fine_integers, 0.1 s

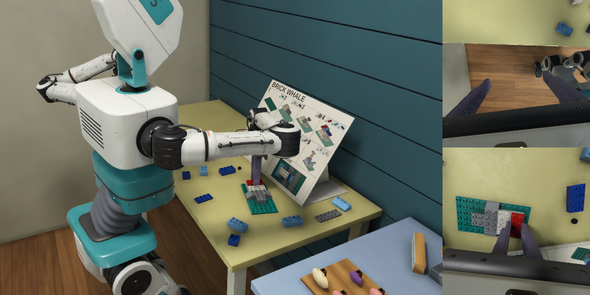R 485 -99 824, 0 0 -100, 48 88 0, 24. L 219 440 972, 0 0 -100, 0 -100 0, 128. Base. Camera -353 -968 1569, 54 71 -45, 80 -61 1
48530,-9940,82411,7690,30420,-42,2425,21891,44001,97153,31395,23,11,12800,0,0,0

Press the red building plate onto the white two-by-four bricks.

48518,-10046,82418,7606,30515,-48,3924,21979,43966,97233,31400,24,0,12800,0,-5,-5
